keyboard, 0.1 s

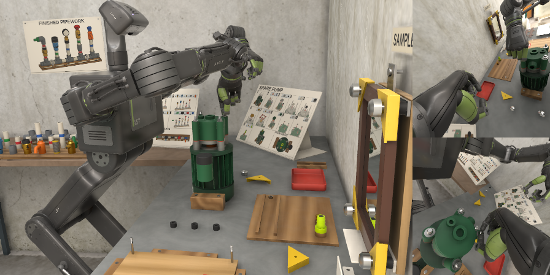R 48 229 1141, 0 100 -1, -9 1 100, 2, tips 17 34 106, 18 58 108, 7 44 69, -10 40 61, -21 39 55. L 144 150 1369, -9 97 -24, -57 15 81, 8, tips 18 -30 106, 18 -64 108, 6 -44 74, -10 -40 66, -22 -39 60. Base. Camera 487, -1 25 97, 100 5 0

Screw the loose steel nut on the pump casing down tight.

R> e6 x2 middle 0 0 -1 little 0 1 -1
